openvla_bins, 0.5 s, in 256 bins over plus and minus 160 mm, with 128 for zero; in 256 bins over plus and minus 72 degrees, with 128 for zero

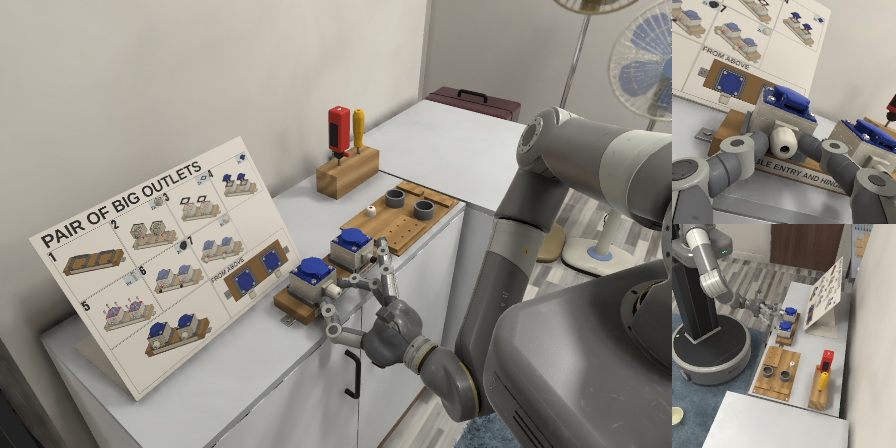R 5 133 887, -71 -43 56, 66 -68 32, 27, tips 0 -27 176, 30 124 158, 0 23 179, -30 124 158. Base. Camera 674, -1 -81 -58

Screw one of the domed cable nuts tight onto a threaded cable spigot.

127 128 129 117 123 136 8 128 139 126 128 125 130 128 112 124 128 125 130 128 128 128
